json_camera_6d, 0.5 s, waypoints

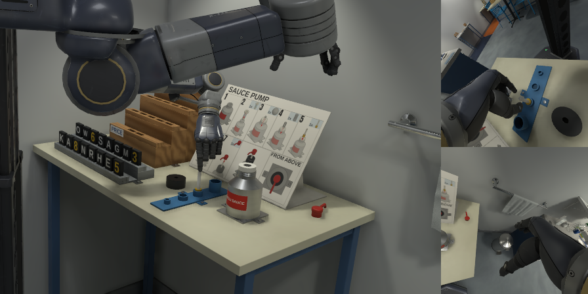R 168 -166 1135, -9 95 28, 97 2 23, 96, tips 15 -12 123, 21 106 124, 4 106 125, -13 107 122, -28 104 102. L -56 48 1529, -9 95 29, -5 -29 95, 14, tips 15 -26 124, 15 -68 125, 6 -43 74, -10 -40 66, -22 -39 59. Base. Camera 589, 8 -95 -29
{"right": {"position": [0.168, -0.166, 1.135], "rotation": [-0.215, -0.297, 0.930, 0.973, 0.020, 0.231], "gripper": 0.096, "thumb": [0.015, -0.012, 0.123], "index": [0.021, 0.106, 0.124], "middle": [0.004, 0.106, 0.125], "ring": [-0.013, 0.107, 0.122], "little": [-0.028, 0.104, 0.102]}, "left": {"position": [-0.056, 0.048, 1.529], "rotation": [-0.995, -0.068, -0.071, -0.048, -0.294, 0.955], "gripper": 0.014, "thumb": [0.015, -0.026, 0.124], "index": [0.015, -0.068, 0.125], "middle": [0.006, -0.043, 0.074], "ring": [-0.010, -0.040, 0.066], "little": [-0.022, -0.039, 0.059]}, "base": [0.000, 0.000, 0.000]}

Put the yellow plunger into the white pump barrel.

{"right": {"position": [0.168, -0.166, 1.135], "rotation": [-0.215, -0.297, 0.930, 0.973, 0.020, 0.231], "gripper": 0.096, "thumb": [0.015, -0.012, 0.123], "index": [0.021, 0.106, 0.124], "middle": [0.004, 0.106, 0.125], "ring": [-0.013, 0.107, 0.122], "little": [-0.028, 0.104, 0.102]}, "left": {"position": [-0.058, 0.067, 1.534], "rotation": [-0.995, -0.068, -0.071, -0.048, -0.294, 0.955], "gripper": 0.004, "thumb": [0.015, -0.033, 0.124], "index": [0.016, -0.059, 0.126], "middle": [0.006, -0.043, 0.074], "ring": [-0.010, -0.040, 0.065], "little": [-0.021, -0.040, 0.058]}, "base": [0.000, 0.000, 0.000]}
